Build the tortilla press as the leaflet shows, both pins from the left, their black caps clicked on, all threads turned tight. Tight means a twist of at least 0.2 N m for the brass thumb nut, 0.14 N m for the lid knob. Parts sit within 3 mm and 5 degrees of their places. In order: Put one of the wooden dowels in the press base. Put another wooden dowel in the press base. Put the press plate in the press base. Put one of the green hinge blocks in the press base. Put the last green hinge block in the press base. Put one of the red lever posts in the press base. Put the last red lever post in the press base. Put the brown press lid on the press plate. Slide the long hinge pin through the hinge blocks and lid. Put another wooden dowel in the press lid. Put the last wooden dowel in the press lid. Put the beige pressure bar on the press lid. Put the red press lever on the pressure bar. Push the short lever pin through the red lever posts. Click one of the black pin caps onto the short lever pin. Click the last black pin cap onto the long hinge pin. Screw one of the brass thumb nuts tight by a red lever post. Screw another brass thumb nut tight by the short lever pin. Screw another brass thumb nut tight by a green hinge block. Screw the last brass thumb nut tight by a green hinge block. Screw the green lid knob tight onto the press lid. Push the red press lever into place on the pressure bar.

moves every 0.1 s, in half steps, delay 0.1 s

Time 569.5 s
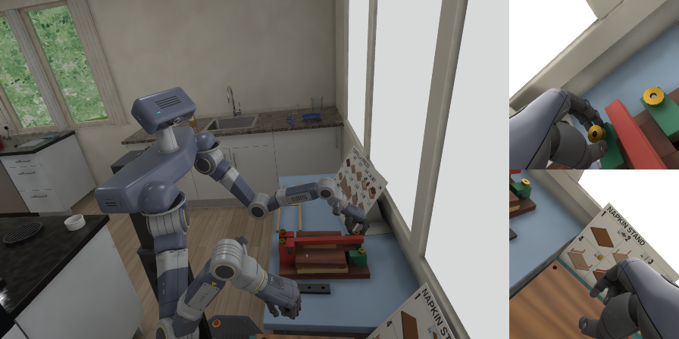C526 R500663372500600500600500505018t515524625i516569625m507544574r490540566l478539559e427672369 L578699483499600501402499521018t516467624i524436626m506434625r490460561l479460555e483672512

L499498504499602499500t501500500i500499500m500499500r500500502l500500501
L499496501499536499500t500502500i500497500m500498500
L497498500497452500500m500497500r500500501l500500501
L496498499499406501500t499501500m500498500
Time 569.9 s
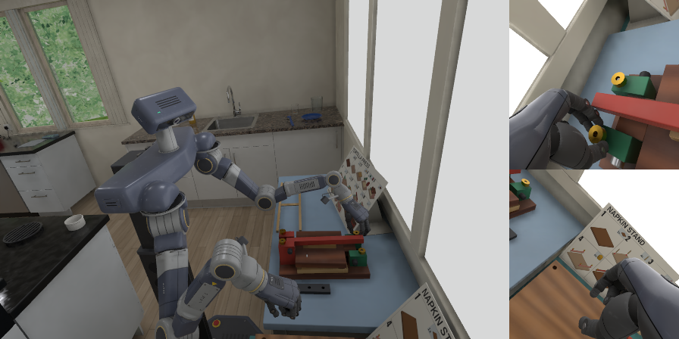C526 R500663372500600500600500505018t515524625i516569625m507544574r490540566l478539559e427672369 L578699484500600501426499567022t517470624i524434626m506433625r490460562l478460555e486670516

L496498499500394500500m500501500
L497498500501394499500t500501500
L500500500500394500500t500501500
L500500500500392500500t499496500i500502500m500501500r500500504l500501504
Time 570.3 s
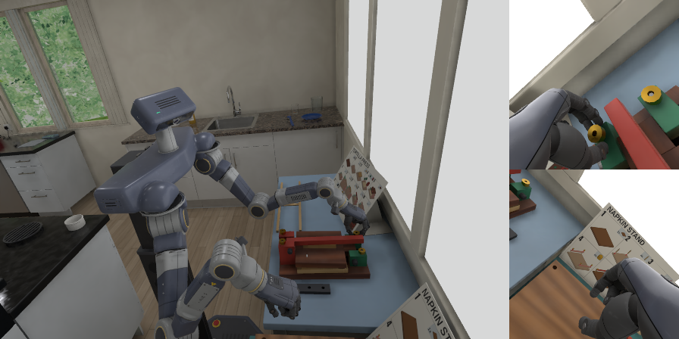C526 R499663372500600500600500505018t515524625i516569625m507544574r490540566l478539559e427672369 L577699483500600500400500506023t516470624i524432626m506432625r490460562l479460556e482673511

L500498500500390500500t499496501
L499496501501414499500t499497500
L499496501501458499500t500499499i499503499m500502499
L497498503501512501500t501494498i499505499m500504499r500500499l501499499
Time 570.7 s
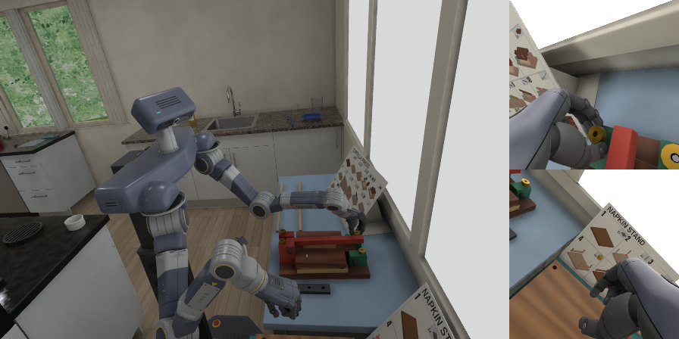C526 R500663372500600500600500505018t515524625i516569625m507544574r490540566l478539559e427672369 L578699483500600500423500436021t515469625i524433626m506433625r490460565l478461559e487664500

L497500503500568503500i499504499r500500497l501499497
L496500504500600500500t500493498i499504499
L496498504499608499500t500492498i499505499r500500497l501500497
L497498503500606500500t500491497m500503498r500500497l500500498
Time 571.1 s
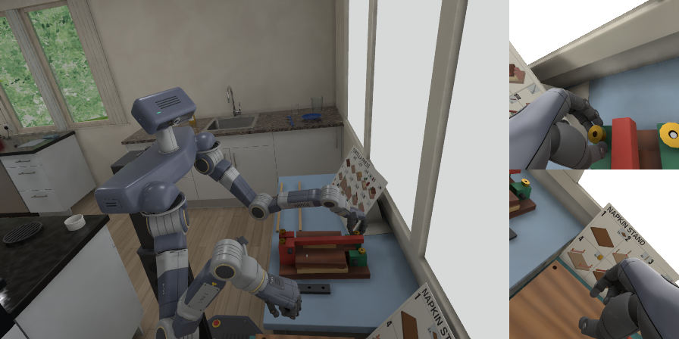C526 R500663372500600500600500506018t515524625i516569625m507544574r490540566l478539559e427672369 L578699483500600500405500470019t515469624i524434626m506434625r490460563l479460557e483670505

L499498504500606500500t500491497i499507498m500504498l500500498
L499498504500608500500t500494498i500504499m500503499r500500499
L499498504499610499500t500499500i500501500m500500501r500500501l500500501
L499498501497578500500t500501500i500498500m500498500r500500502
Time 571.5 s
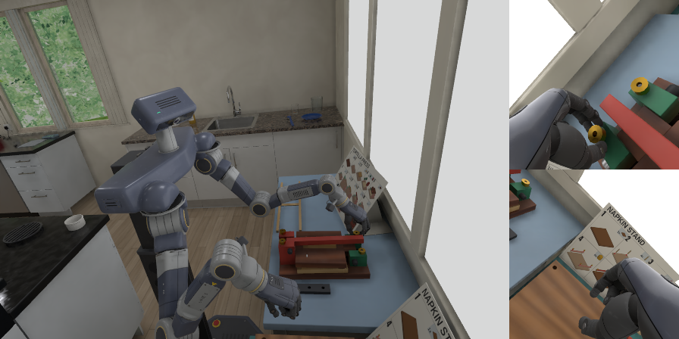C526 R500663372500600500600500505018t515524625i516569625m507544574r490540566l478539559e427672369 L578699484500600501417499556019t515468624i524435626m506434625r490460561l479460555e487669516

L497498500497496500500t500502500i500497500m500497500
L496498502500424500500m500498500
L494498497500396500500i500499500m500501500
L497498497500392500500t500502500r500500501l501500501
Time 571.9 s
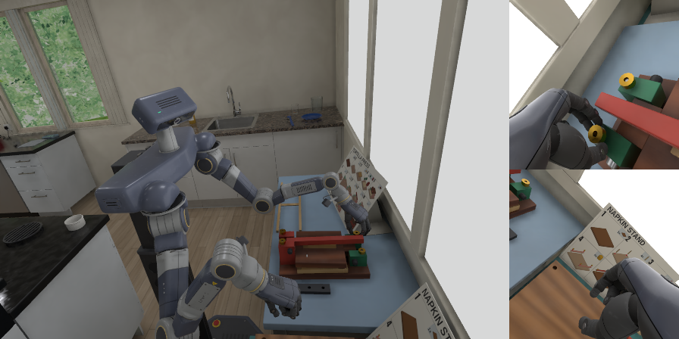C526 R500663372500600500600500505018t515524625i516569625m507544574r490540566l478539559e427672369 L578699484499600500410499544024t515471624i524432626m506431625r490460562l478460556e483672514

L499500499501392499500i500501500m500502500
L499500501501392499500t500497500i500505500m501500500r500500504l500501503
L499498501501390499500i500506500m500499500
L499496501501396499500i500502500
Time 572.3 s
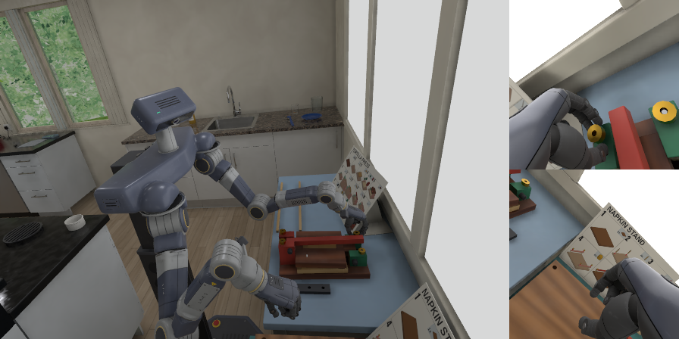C526 R500663372500600500600500505018t515524625i516569625m507544574r490540566l478539559e427672369 L578699483499600500403499476024t515471624i524433626m506432625r490460564l479461557e483671507

L496496502503434500500t500497500
L496496504503484500500t500501500i499504499m500501500
L497498506500542500500t500497499i499507498m500503499r500500499
L497500506499588501500t500493498i499509498m500505499r500500497l501499498
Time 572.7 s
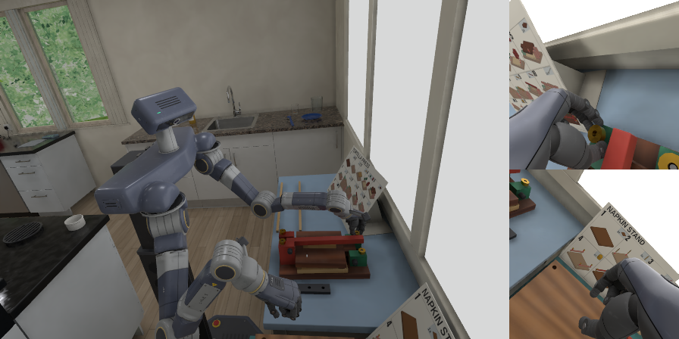C526 R500663372500600500600500505018t515524625i516569625m507544574r490540566l478539559e427672369 L578699483500600501425500434021t516468624i524434626m506431625r490460566l478461559e487663499

L496498504500606500500t500490497i499509498m500505498
L496498504499608499500r500500497l501499497
L496498504499610499500r500500497
L497496503499610499500t500493498i498507498l500500498
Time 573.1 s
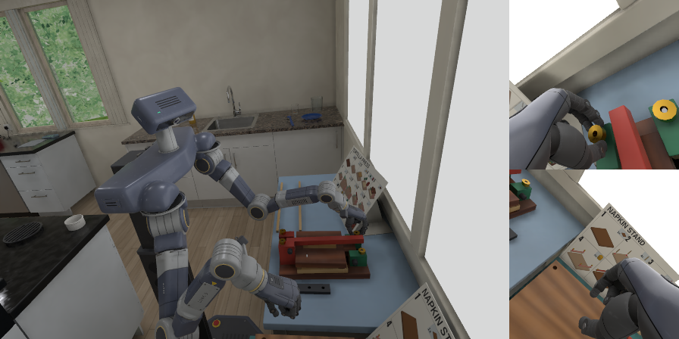C526 R500663372500600500600500505018t515524625i516569625m507544574r490540566l478539559e427672369 L578699483499600500400499508018t516467624i525435626m506433625r490460563l479460556e482672511

L497496503499610499500t500497499i499503499m500502499r499500500l500500501
L499496504499608499500t501501500i500499500m500499500r500500502
L497496503497576497500t501502500i501498500m500498500
L499496501497532497500
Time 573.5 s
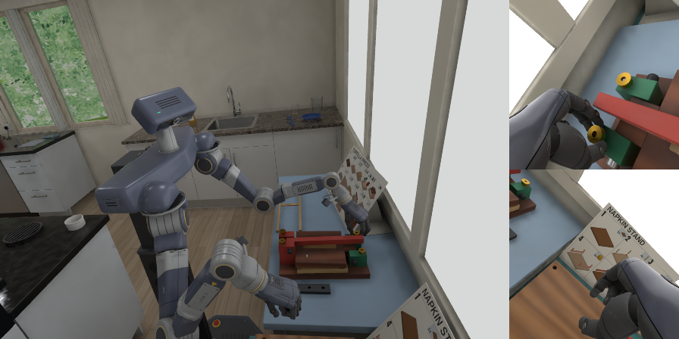C526 R500663372500600500600500505018t515524625i516569625m507544574r490540566l478539559e427672369 L578699484499600501435499576020t516468624i524434626m506432625r490460563l479460557e490665517

L499496501i500499500
Lm500501500
Lm500503500
hold
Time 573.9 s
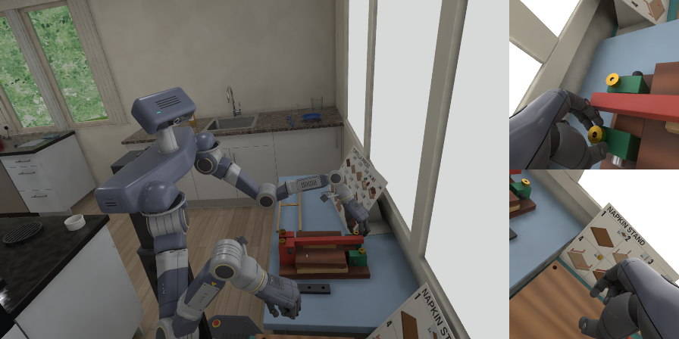C526 R500663372500600500600500505018t515524625i516569625m507544574r490540566l478539559e427672369 L578699484500600500440500580022t516470624i525433626m506432625r490460564l479460557e491665518

L499500501500484500500
L500500500500444500500
L500498500500410500500t499500500m500502500
L499498499500396500500
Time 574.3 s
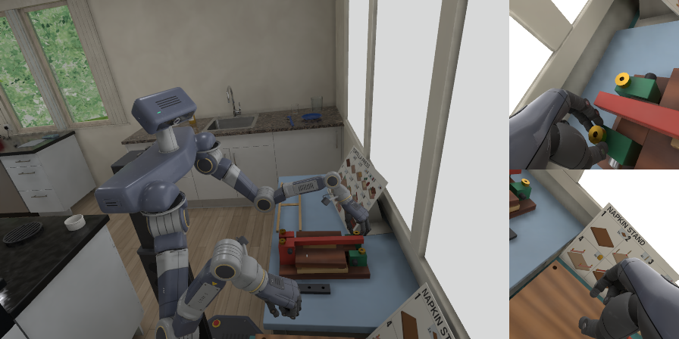C526 R500663372500600500600500505018t515524625i516569625m507544574r490540566l478539559e427672369 L578699484499600500415499553022t516470624i525433626m506434625r490460564l479460557e486670515

L497498497501394499500
L497498497501394499500
L499498499501392499500t500502500i499507499m500499500r500500502l500501503
L500498500500390500500i499508499
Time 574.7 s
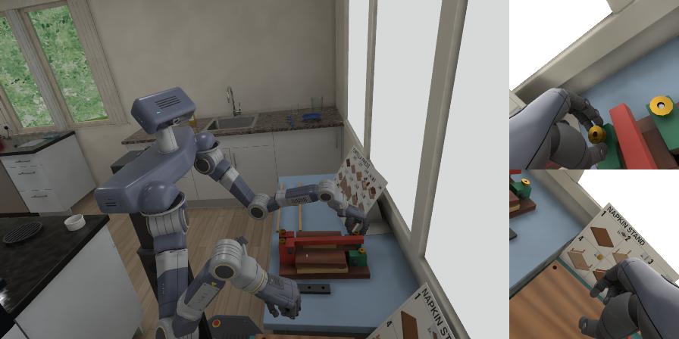C526 R500663372500600500600500505018t515524625i516569625m507544574r490540566l478539559e427672369 L578699483500600500401499486022t515470624i525433626m506433625r490460564l479460557e482672509

L500498500500396500500i499505499
L496496502503434500500t500496500i499502499m500502500
L494496503503484500500t501492499i499503499m500504499r500500498l500500498
L496498504500544500500t501489497i499505498m500506498r500500497l501500497
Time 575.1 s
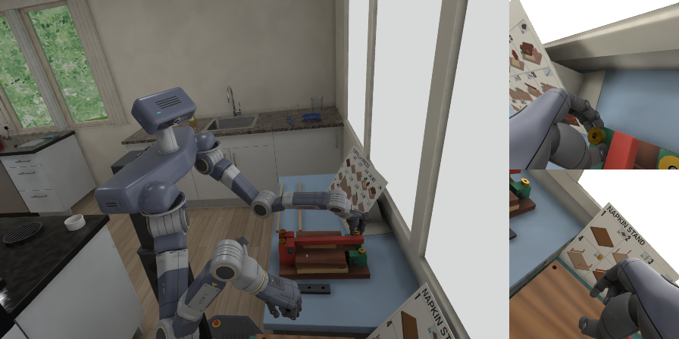C526 R500663372500600500600500505018t515524625i516569625m507544574r490540566l478539559e427672369 L579699483500600500426500433020t515470624i524437626m506434625r491460566l479461560e488662499

L496500504499588501500i499506498
L494498506500606500500t500491497i499507498m500505498r500500497l501499497
L497498506499608499500t499491498r500500497
L497498506499608499500l500500498
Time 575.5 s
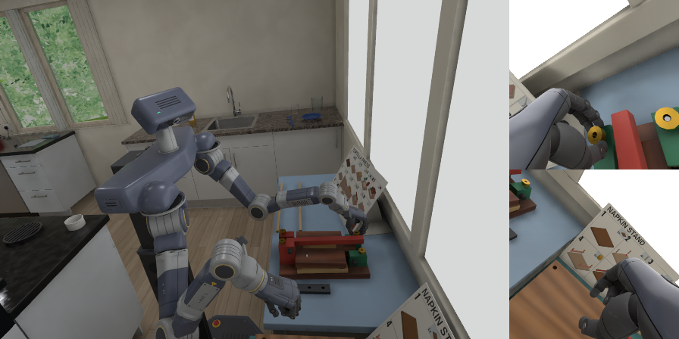C526 R500663372500600500600500505018t515524625i516569625m507544574r490540566l478539559e427672369 L578699483499600501400499499018t516468623i524437625m506435625r491460561l479460556e482672508

L497498506499608499500t499493498i499506498m500504499r500500498l500500498
L500498506499608499500t500497499i500502499m500502499r499500500l500500499
L500498506499604499500t501500500i500499500m500499500r500500501l500500501
L500496506499544499500t500501500i500498500m500498500
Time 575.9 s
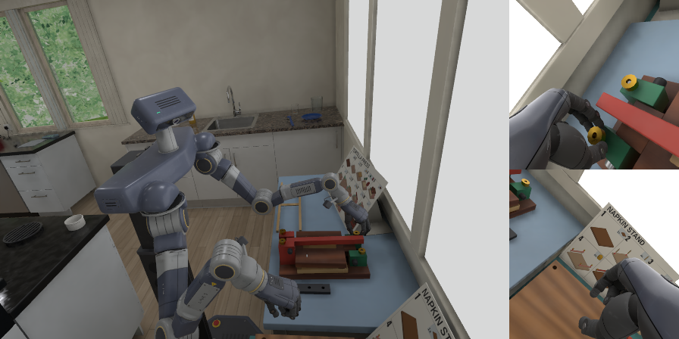C526 R500663372500600500600500505018t515524625i516569625m507544574r490540566l478539559e427672369 L578699483499600501423499563018t516469624i524437625m507435625r490460560l479460554e486670515

L500498503499460499500
L497498500499410499500
L496496499499396499500m500501500
L499498499499394499500
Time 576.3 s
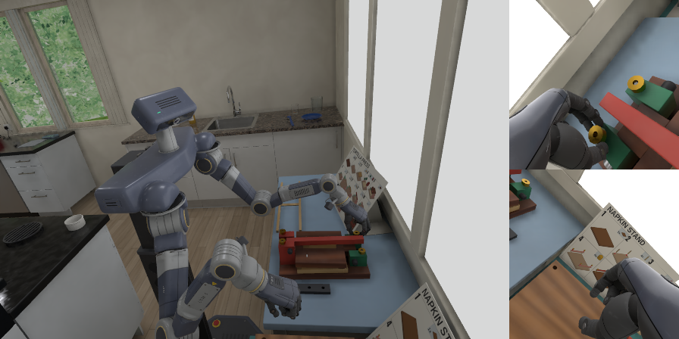C526 R500663372500600500600500505018t515524625i516569625m507544574r490540566l478539559e427672369 L578699483500600500407499537022t516470624i524434625m507433625r491460561l479461555e485671514

L500498500500392500500
L499500501500392500500t499501500m500499500r499500505l500500504
L500498500500390500500t499497500i499502500m500502500r499500504
L499498501501410499500t500493499i499504499m500504499r499499501l500500501
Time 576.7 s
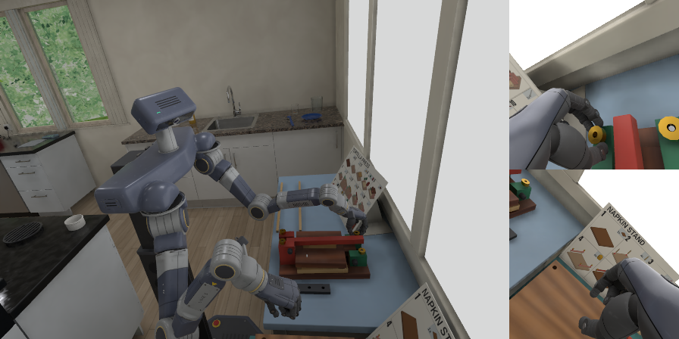C526 R500663372500600500600500505018t515524625i516569625m507544574r490540566l478539559e427672369 L578699483500600499409500459022t516471624i524435625m507433625r490460564l479461558e483670505

L497496503503452500500t501490497i499506498m499505498r500500497l501500497
L497498503500506500500r500500497l501500497
L497498506499564501500t502490497i499506498m500505498r500500497l501499498
L497498506500598500500i499506499r500500497l501499498
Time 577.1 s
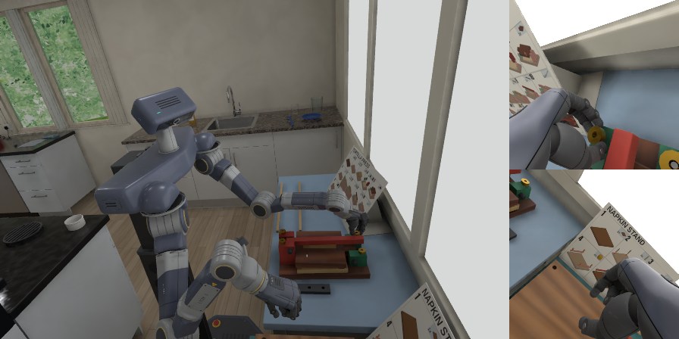C526 R500663372500600500600500505018t515524625i516569625m507544574r490540566l478539559e427672369 L578699483500600500419500442019t515469623i524436625m506435624r490460562l479461556e487664499

L496498504500608500500m500504499l500500498e479538557
L497496503499608499500t500490498r500499497l500500498
L499498504499606499500
L500498503499606499500t499494499i499505499m500502500r500500499
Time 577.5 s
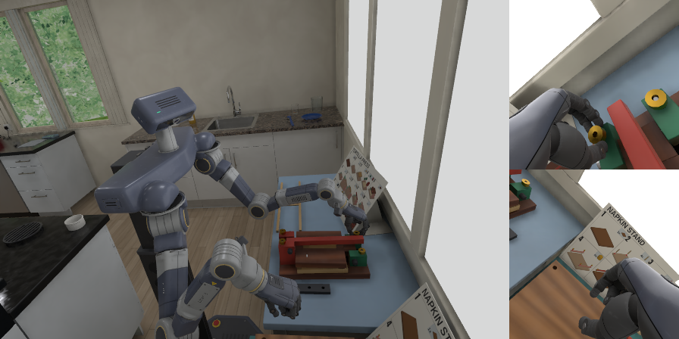C526 R500663372500600500600500505018t515524625i516569625m507544574r490540566l478539559e427672369 L578699483500600501402499517019t516469624i524435626m506435624r490459559l479460554e482672510

L500498503499608501500t500498499i500501500m501500500r500501501
L500496503497588500500t500500499i500498500m500499500l500500501
L499498501499510499500t500500499m500498500
L496498502500432500500
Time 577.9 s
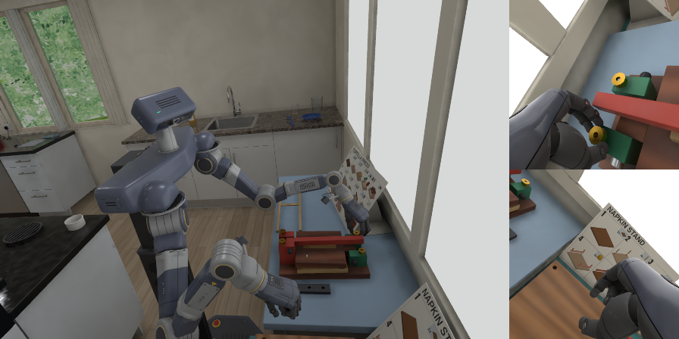C526 R500663372500600500600500505018t515524625i516569625m507544574r490540566l478539559e427672369 L579699484500600501428499569022t516470624i524433626m506434625r490460559l478460554e489667517

L493498499500400500500m500501500
L497498497499394499500m500501500
L499500499499392499500
L499500499500390500500t499501501i500503500m501500500r500500507l501501506
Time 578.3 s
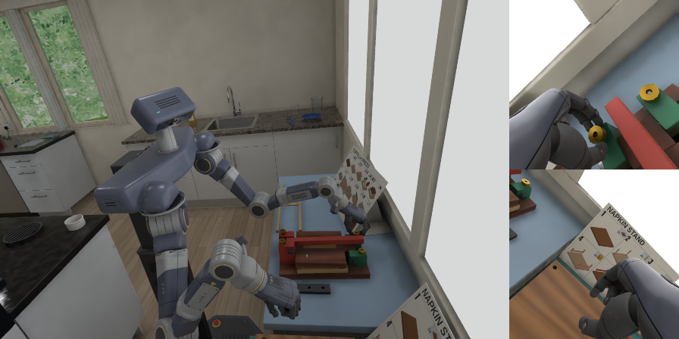C526 R499663372500600500600500505018t515524625i516569625m507544574r490540566l478539559e427672369 L578699483499600500401499511022t516470623i524433626m506433625r490460559l478460554e483672512

L500498500501390499500t499499501i500501500
L500496500501392499500t499498501
L499496501501424499500t500496500m499500500l500500501
L496496502t500498500
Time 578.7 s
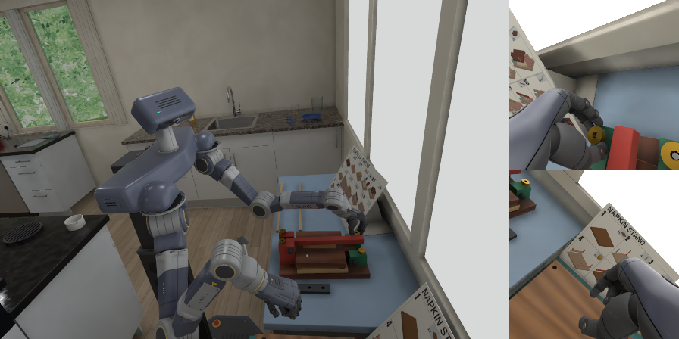C526 R500663372500600500600500505018t515524625i516569625m507544574r490540566l478539559e427672369 L578699483500600500422500438022t515470625i524434626m507432625r490460566l479461560e486665501

L496498504500530500500t501497499i499503499m499503499r500500499l500500499
L497500506500582500500t501493498i499506499m500505499r500500497l500500498
L497498506500606500500t501490497i499507498m500506498l501500497
L496498504500608500500t499490497r500500497
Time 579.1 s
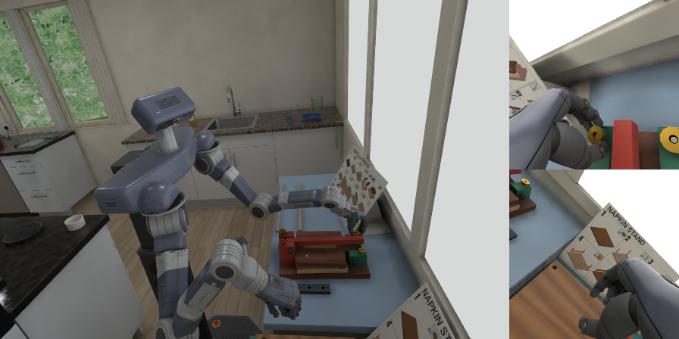C526 R500663372500600500600500505018t515524625i516569625m507544574r490540566l478539559e427672369 L578699483499600500403499476018t517468624i524435625m506434625r490460564l479461558e483670506

L499498504500606500500t498490497m500505498r500500497l501499497
L499498504499606499500l500500498
L499496504499608499500t499496499i500502500m500502500r500500499l500500499
L499496504499608499500t501500500i500499500m500499500r500500502l500500502
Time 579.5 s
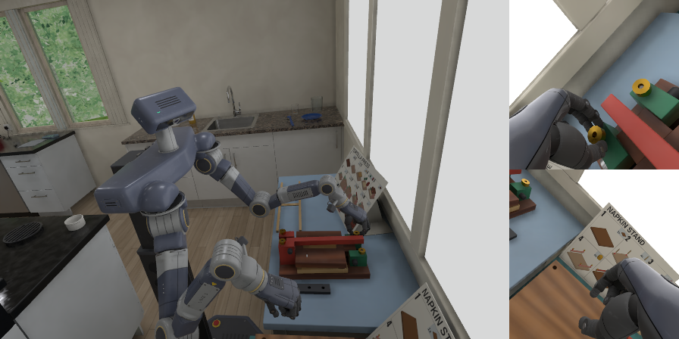C526 R500663372500600500600500505018t515524625i516569625m507544574r490540566l478539559e427672369 L578699483499600501410499544018t516467624i524436625m506434625r490460561l479461555e483672513

L500496503499560499500t501502500i500498500m500498500r500500502l500500502
L499498501497474500500i500498500
L497498500499414501500m500499500
L496498499500396500500m500501500
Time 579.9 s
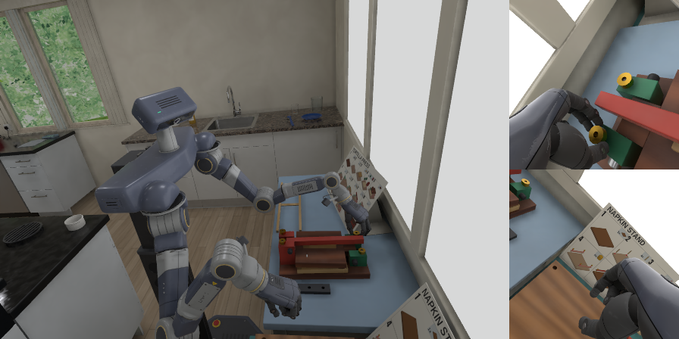C526 R500663372500600500600500505018t515524625i516569625m507544574r490540566l478539559e427672369 L578699484499600500418499557022t517470624i524433625m506432625r490460563l479461557e487668516

L499498499501394499500
L499500499500394500500
L500500500500392500500t498497500i500505500m500505500r500499503l500500502
L500498500500390500500m501500500
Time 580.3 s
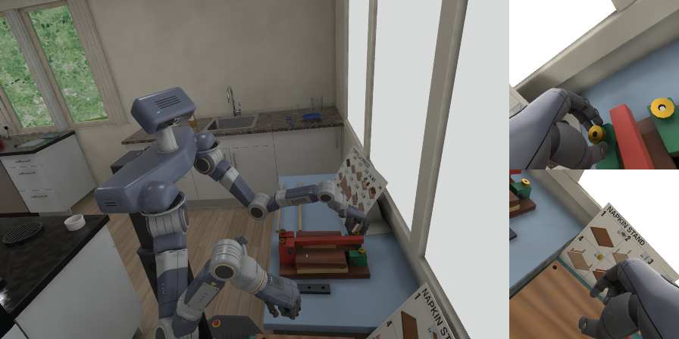C526 R500663372500600500600500505018t515524625i516569625m507544574r490540566l478539559e427672369 L578699483499600500402499482022t517470624i524433625m506432625r490460563l479461557e482672509

L497498500503402500500t499501500i499501500m501500500
L496498502503444500500t502496499i499501499m500501499
L497498503500496500500t503492497i499503498m499505498r500500497l501500498
L496498504499552501500t502491497i499505498
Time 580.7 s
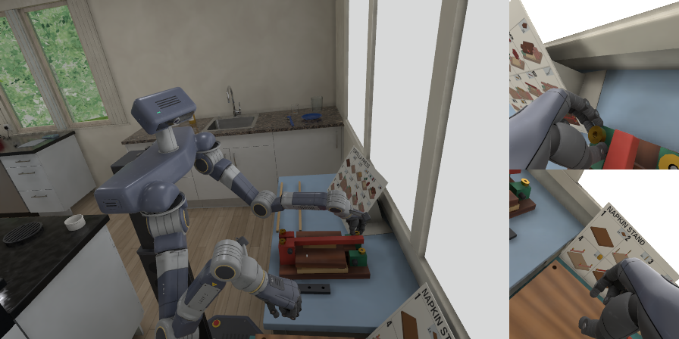C526 R500663372500600500600500505018t515524625i516569625m507544574r490540566l478539559e427672369 L578699483500600500425500434021t515469624i524434625m507433625r490459566l478461559e488663499

L496498504500592500500t502491498i499505499l501500497
L497498506500608500500t500492498i499506499r500500497
L499498504500608500500t499491498i499507499m500504499l500500498
L499498504499606499500r500500497l500500498
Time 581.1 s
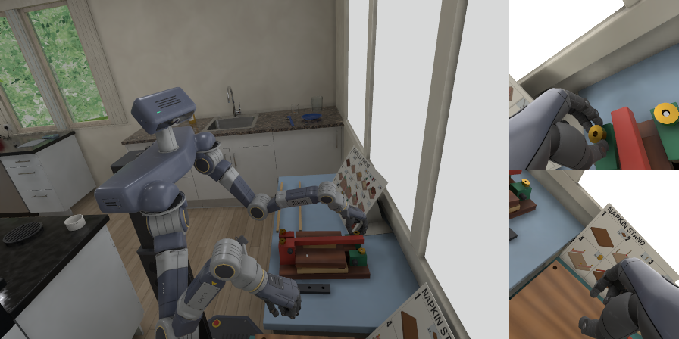C526 R500663372500600500600500505018t515524625i516569625m507544574r490540566l478539559e427672369 L578699483499600501400499494019t518468624i524434625m506435625r491460562l479461556e482671507

L497498503499606499500t499493498i499505498m500503499
L500498503499608499500t500498499i500501499m500501499r500500501l501500500
L500498503497604500500t501501500i500499500m500499500l500500501
L499496501497566500500i500498500m500498500
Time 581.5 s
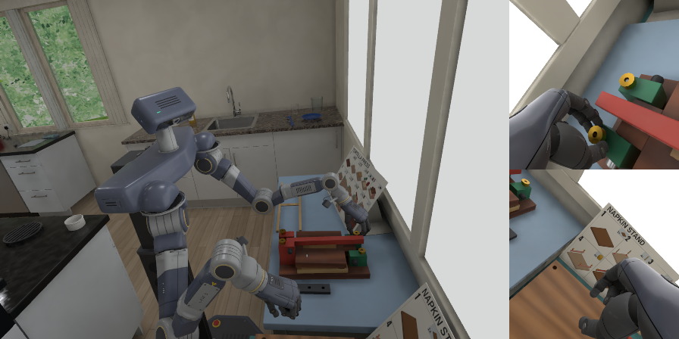C526 R500663372500600500600500505018t515524625i516569625m507544574r490540566l478539559e427672369 L578699484500600501432499573020t518469624i524434625m506435625r491460561l479461555e489666517

L499496501499526499500l500500501
hold
Lm500501500
L497498503500494500500
